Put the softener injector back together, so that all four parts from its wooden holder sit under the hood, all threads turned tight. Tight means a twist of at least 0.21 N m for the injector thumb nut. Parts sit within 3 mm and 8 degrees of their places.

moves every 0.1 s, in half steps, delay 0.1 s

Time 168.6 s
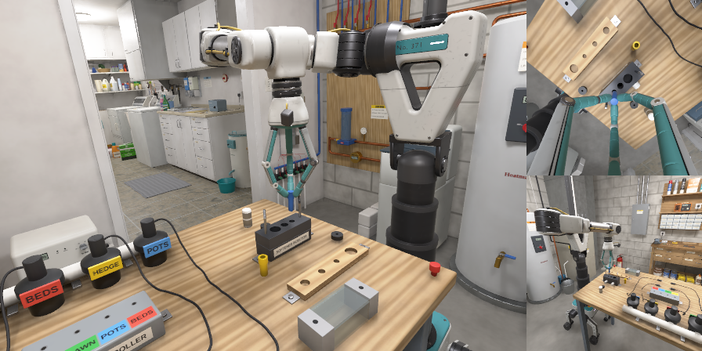C518 R511556400500600499418500557011t500488699i510506699m489506699e469470477

R504504502502500499500
hold
hold
hold
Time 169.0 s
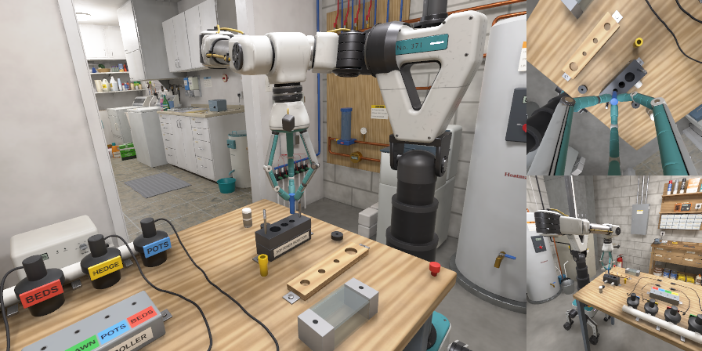C518 R511558401500600500418500557011t500488699i510506699m489506699e469472478

R503512500
R504524502
R503530503
R503526503
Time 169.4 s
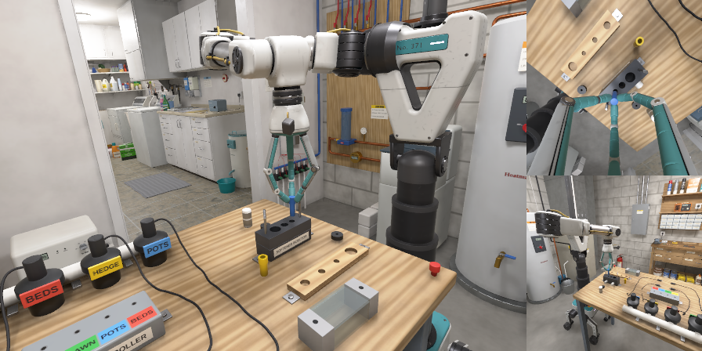C518 R511560401501600500418500557011t500488699i510506699m489506699e469473478

R504518502
R504514502
hold
R503504500
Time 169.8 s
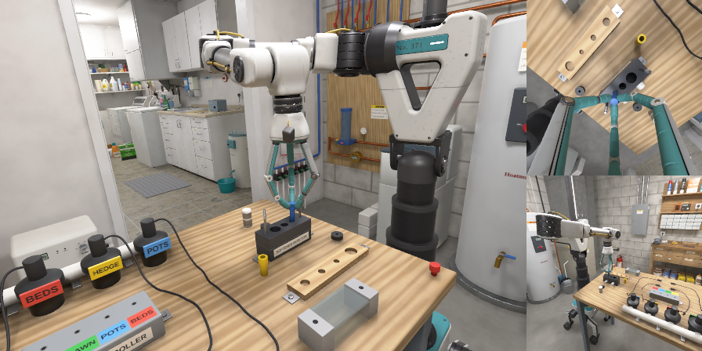C518 R511563402500600500418500557011t500488699i510506699m489506699e469474477

Rt500506499i492496498m510495496
hold
hold
hold
